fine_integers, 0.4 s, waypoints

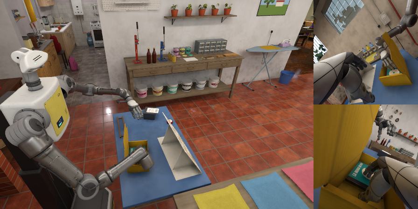R 539 -18 810, -23 27 -94, 3 96 27, 55, tips 13 15 134, 25 86 136, 7 86 136, -12 87 131. L 551 256 983, 23 -44 -87, -42 76 -49, 84, tips 10 -1 134, 25 -102 136, 6 -101 135, -11 -102 131. Base. Camera 570 -867 1821, 11 83 -54, 99 -13 0
53907,-1840,81013,84,-28816,-3967,5451,1273,1499,13413,2480,8569,13579,711,8572,13563,-1174,8698,13102,55136,25634,98297,-7215,28357,-7527,8418,1046,-97,13400,2498,-10155,13553,647,-10115,13545,-1111,-10183,13128,0,0,0

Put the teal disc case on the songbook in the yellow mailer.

53905,-1856,81220,74,-28827,-3899,5412,1273,1599,13413,2477,8589,13580,564,8616,13542,-1170,8718,13104,55356,25735,98276,-7341,28315,-7529,8406,1077,-95,13407,2476,-10098,13623,647,-10136,13546,-1116,-10212,13144,8,0,1
